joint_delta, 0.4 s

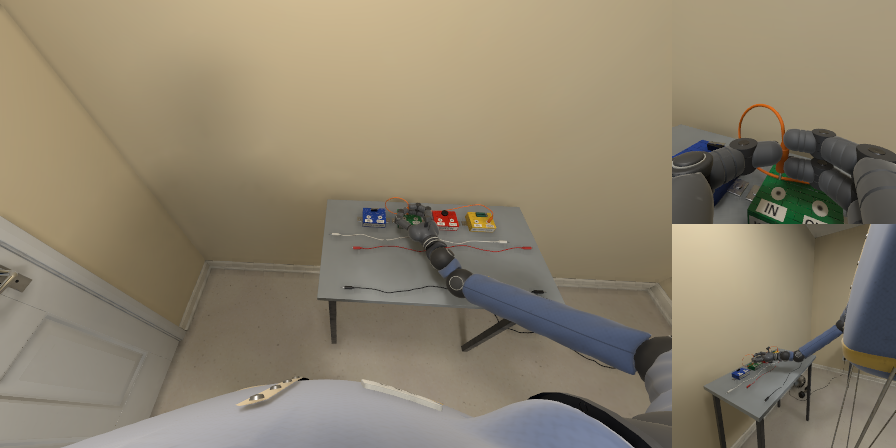R joints 25 49 -70 97 34 -12 139, 835 -243 93, 94 30 -15, 31 -95 1, 1, tips 0 -13 160, 15 9 160, -15 11 161. Torso joints 873. Base. Camera 129 -3 901, 60 4 -80, 6 -100 0

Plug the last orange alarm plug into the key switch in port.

R493485497473515525479499t500519486i500486491m500483490 B500500500
